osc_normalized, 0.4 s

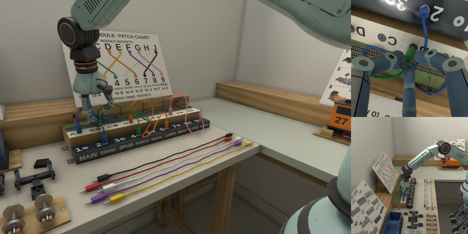R 605 184 106, 16 -14 -98, 25 96 -9, 18, tips 0 -17 147, 15 8 147, -15 8 147. Base. Camera -39 349 326, 76 -56 -33, -58 -81 4

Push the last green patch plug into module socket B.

[0.006, -0.002, 0.020, 0.193, 0.222, 0.006, 0.94, 0.000, 0.035, -0.012, -0.039, -0.020, -0.015, 0.033, -0.017, -0.015, 0.000, 0.000, 0.000]
